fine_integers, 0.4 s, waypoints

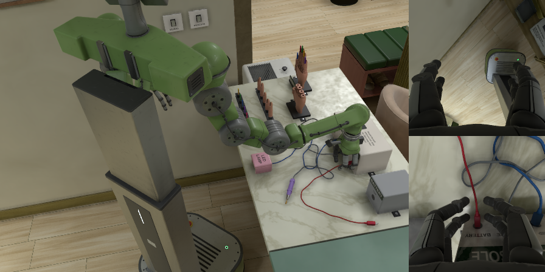R 455 -524 52, -3 4 -100, 72 70 0, 24, tips 18 -20 147, 18 20 147, -18 22 146, -18 -22 146. L 328 361 103, 0 0 -100, 0 -100 0, 126, tips 18 74 147, 18 -74 147, -18 -74 147, -18 74 147. Base. Camera -592 -778 1227, 52 49 -70, 60 -79 -11
45472,-52383,5179,-12057,-28535,-325,2430,1842,-2047,14685,1842,1984,14660,-1842,2189,14643,-1842,-2220,14643,32781,36130,10257,-31414,7,27,12610,1842,7401,14657,1842,-7408,14653,-1842,-7408,14653,-1842,7408,14653,0,0,0

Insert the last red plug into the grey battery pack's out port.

43373,-52034,7416,-12176,-28475,-325,2577,1842,-2006,14658,1842,2063,14675,-1842,2086,14654,-1842,-2179,14634,32828,36092,10261,-31413,8,16,12610,1842,7402,14656,1842,-7410,14652,-1842,-7410,14652,-1842,7410,14652,0,1,0
